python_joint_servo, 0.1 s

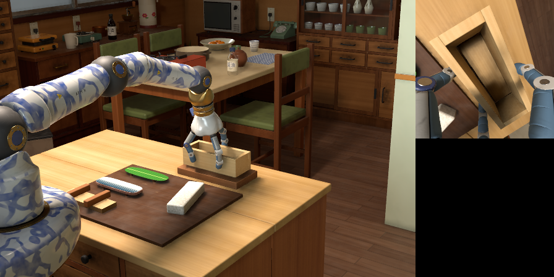R joints -5 78 -28 35 31 59 52, 766 -33 68, 22 -1 -98, 43 -90 11, 99, tips 0 -57 147, 55 31 146, -47 22 147. Torso joints 549. Base. Camera -630 -933 696, 79 52 -33, 54 -84 -3
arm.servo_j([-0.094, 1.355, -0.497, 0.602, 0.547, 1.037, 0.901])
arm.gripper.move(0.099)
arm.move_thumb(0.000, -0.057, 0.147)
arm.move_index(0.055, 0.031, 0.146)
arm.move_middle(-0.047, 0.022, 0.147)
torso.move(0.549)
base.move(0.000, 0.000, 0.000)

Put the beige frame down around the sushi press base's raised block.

arm.servo_j([-0.092, 1.367, -0.494, 0.598, 0.548, 1.027, 0.901])
arm.gripper.move(0.084)
arm.move_thumb(0.000, -0.053, 0.147)
arm.move_index(0.041, 0.024, 0.147)
arm.move_middle(-0.038, 0.022, 0.146)
